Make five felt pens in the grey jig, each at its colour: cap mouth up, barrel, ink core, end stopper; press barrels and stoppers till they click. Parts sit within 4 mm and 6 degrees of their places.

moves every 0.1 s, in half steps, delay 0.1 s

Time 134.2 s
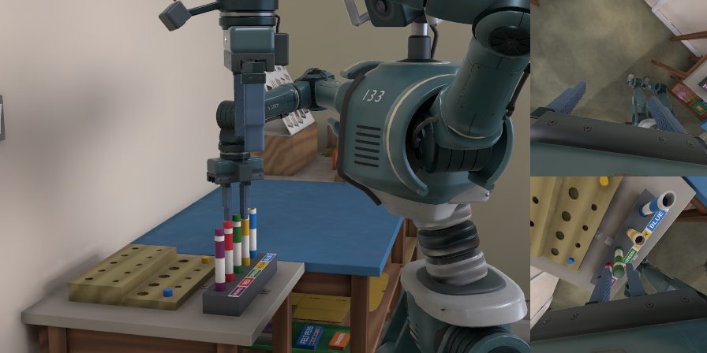C511 R484605662501600500587499550027e530542721 L495537481500600500487500599110e567499470

hold
R500484500
R500472500500500500473
R500478500
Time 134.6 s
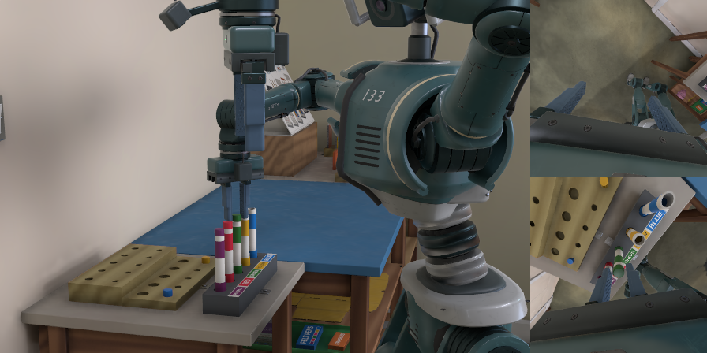C511 R484604662501600500587499550027e530542721 L495537481500600500487500599110e567499470

hold
hold
hold
hold
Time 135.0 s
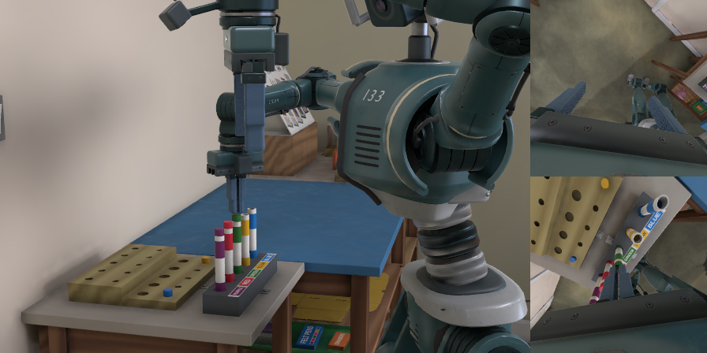C511 R484601662501600500587499550000e530542721 L495537481500600500487500599110e567499470

hold
R500508500
R500516500
R499526502
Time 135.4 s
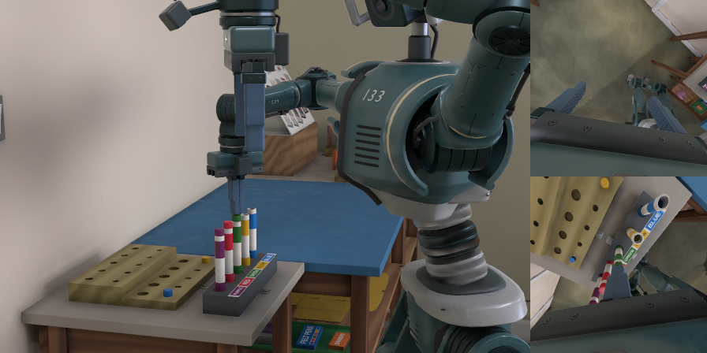C511 R484602662501600500587499550000e530542721 L495537481500600500487500599110e567499470

R502534501
R501536502
R501534502
hold
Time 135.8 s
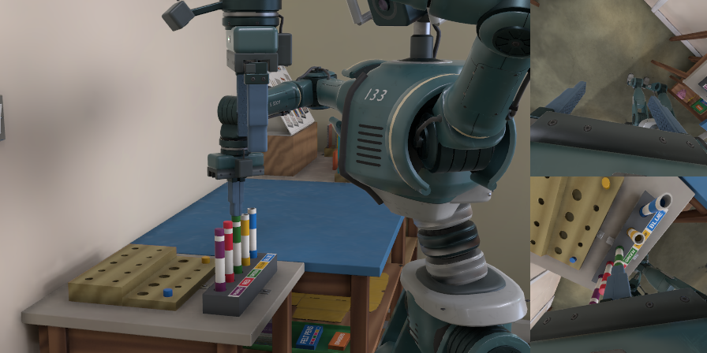C511 R484603662499600500587501550000e530542721 L495538480500600500487500599110e567499469

hold
R503512503
R503494503
R499490502
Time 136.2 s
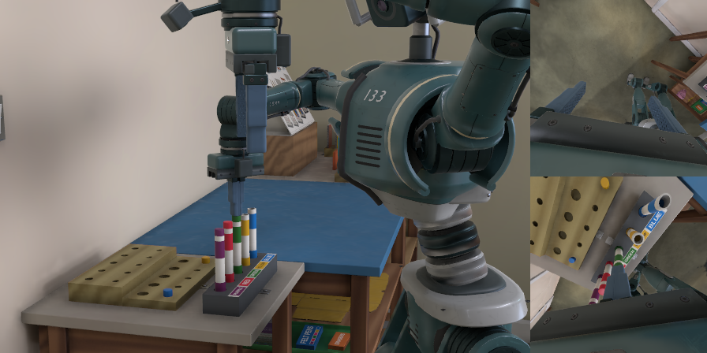C511 R484603662501600500587499550000e530542721 L495538480500600500487500599110e567500469

hold
hold
hold
hold
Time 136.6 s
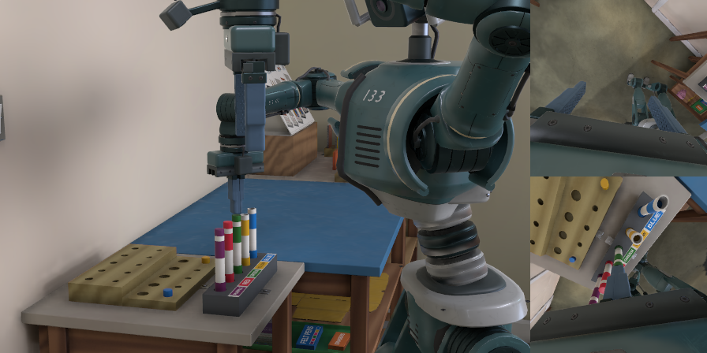C511 R484602662501600500587499550000e530542721 L495537481500600500487500599110e567499470

R487494521500500500533
R476492545
R463506568
R455530583
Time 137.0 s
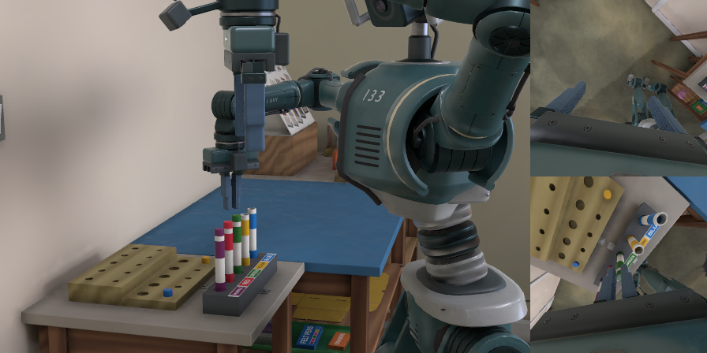C511 R481601669501600499587499550015e532543722 L495537481500600500487500599110e567499470

R453548588
R454560584
R459570575
R461580568
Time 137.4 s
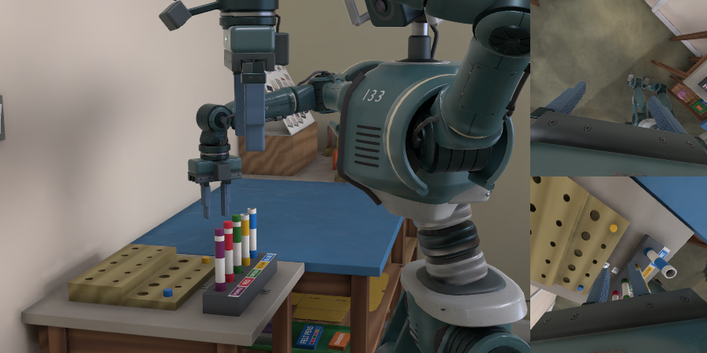C511 R471611686501600499587499550033e535544723 L495537481500600500487500599110e567499470

R469588556e473498494
R477592543e465498490 Le500496500
R487576523
R493552508
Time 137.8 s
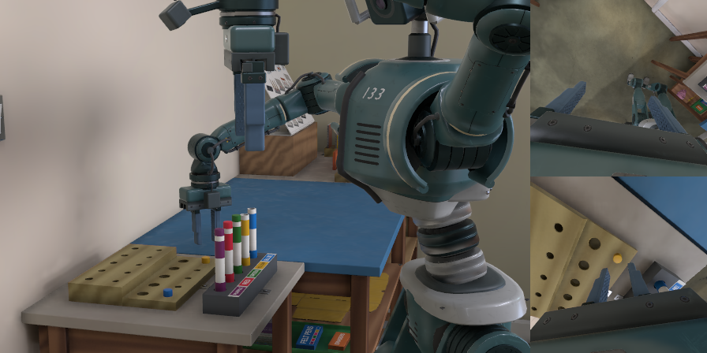C511 R465630697502600499587499550033e530544721 L495538481500600500487500599110e567499469

R499528502
hold
hold
hold
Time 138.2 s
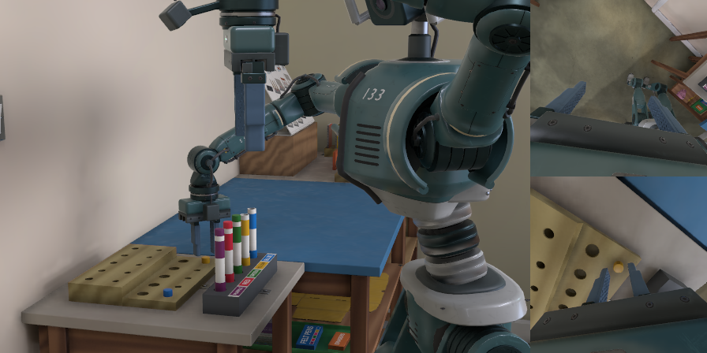C511 R465635698501600499587499550033e527545720 L495537481500600500487500599110e567499470

R499514498
R499526498
R501524498
R500512500500500500467
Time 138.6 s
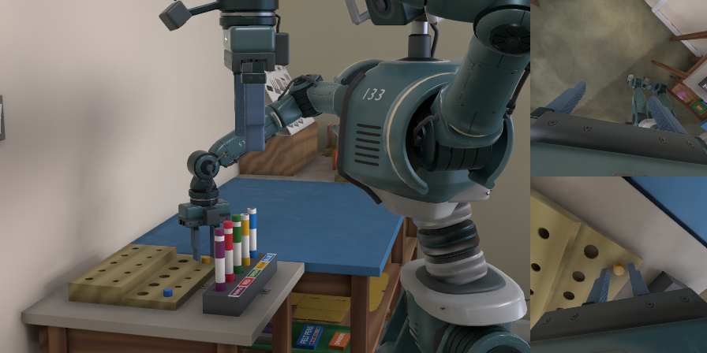C511 R465638698501600499587499550033e526545720 L495537481500600500487500599110e567499470

R500504500
R500500500
hold
hold
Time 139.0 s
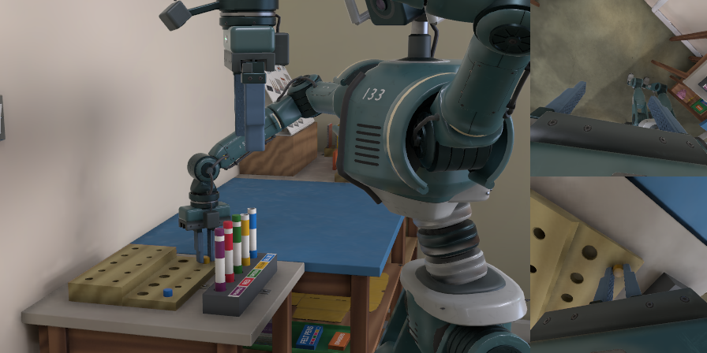C511 R465639698501600499587499550018e525546720 L495537481500600500487500599110e567499470

R501472498
R503444497
R512420489
R523408480
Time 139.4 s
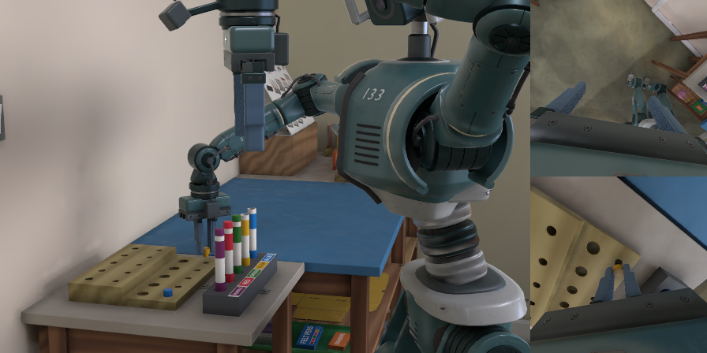C511 R465631697501600499587500550018e528545721 L495537481500600500487500599110e567499470

R534406468
R543410461
R551418455
R557426448
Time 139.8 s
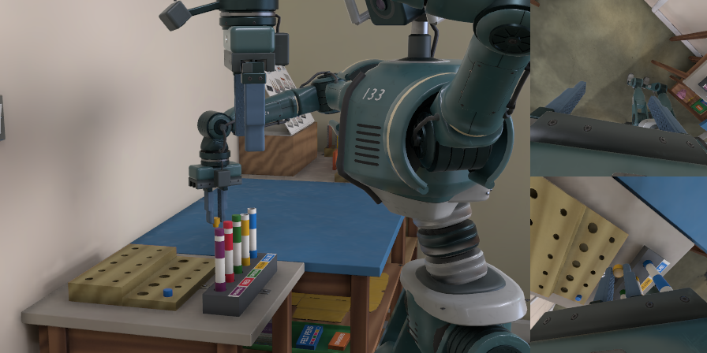C511 R473612690500600500587500550018e538544723 L495537481500600500487500599110e567499470

R563438443e530510503
R563452443e523512500
R548482456e516510501
R529506471
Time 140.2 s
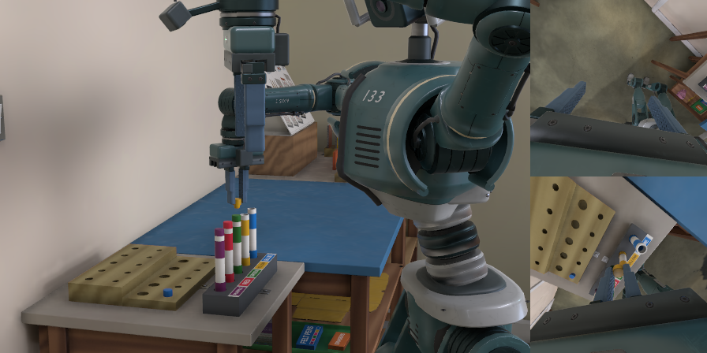C511 R485600679500600500586500550018e545546724 L495537481500600500487500599110e567499470

R512514487
hold
R501502498
hold
